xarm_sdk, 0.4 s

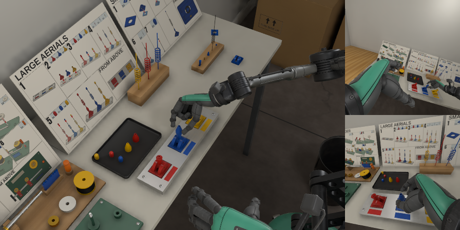R 568 -128 99, 32 59 -75, 87 -49 -1, 15, tips 15 26 124, 15 68 125, 6 43 74, -10 41 66, -21 39 59. L 408 246 371, 21 -80 -57, -98 -14 -17, 96, tips 15 12 123, 21 -106 124, 4 -106 125, -13 -107 122, -28 -104 102. Base. Camera 423 661 1081, 13 -64 -76, -98 -20 0
right.set_servo_cartesian([568.3, -128.4, 98.5, -178.9, -41.8, 59.9])
right.set_gripper_position(134)
right.move_thumb(15.2, 25.5, 124.2)
right.move_index(15.0, 68.4, 125.4)
right.move_middle(6.3, 43.0, 73.7)
right.move_ring(-9.8, 40.7, 66.3)
right.move_little(-21.4, 39.3, 59.5)
left.set_servo_cartesian([407.8, 245.7, 371.3, -163.6, -53.7, -95.3])
left.set_gripper_position(850)
left.move_thumb(15.0, 12.0, 123.1)
left.move_index(21.1, -105.6, 124.2)
left.move_middle(4.0, -106.2, 125.3)
left.move_ring(-12.6, -106.9, 121.5)
left.move_little(-28.1, -104.4, 102.2)
base.move(0.0, 0.0, 0.0)

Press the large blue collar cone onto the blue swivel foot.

right.set_servo_cartesian([567.1, -129.8, 98.4, -178.9, -41.8, 59.9])
right.set_gripper_position(69)
right.move_thumb(15.2, 29.5, 124.2)
right.move_index(15.0, 61.7, 125.5)
right.move_middle(6.1, 43.1, 74.0)
right.move_ring(-9.8, 40.7, 66.4)
right.move_little(-21.2, 39.4, 59.6)
left.set_servo_cartesian([407.7, 245.6, 371.4, -163.6, -53.7, -95.3])
base.move(0.0, -0.2, 0.0)
